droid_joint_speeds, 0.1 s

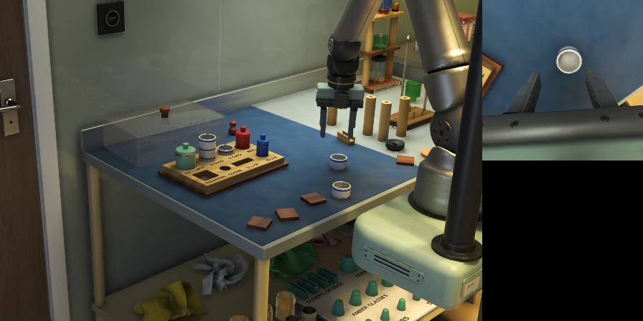R joints 11 26 -10 119 8 36 18, 453 -145 94, 0 1 -100, -70 -71 -1, 57. Torso joints 474. Camera -627 1219 738, 66 -64 -39, -68 -73 3

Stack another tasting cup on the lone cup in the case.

[0.10, 0.19, 0.06, 0.08, 0.07, -0.27, -0.11, 0.48, 0.001]
